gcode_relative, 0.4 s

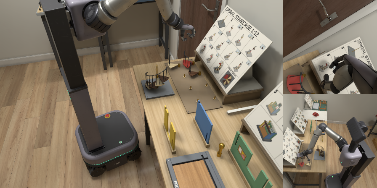R 557 -203 181, 15 -20 -97, 98 -7 17, 12, tips 15 22 90, 14 57 92, 6 36 62, -8 34 55. Base. Camera -174 -1185 856, 29 69 -67, 90 -43 -5

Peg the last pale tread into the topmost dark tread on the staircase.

G91 G1 X-71.8 Y10.2 Z-39.0 A1.4 B-0.2 C-11.6 S12.7
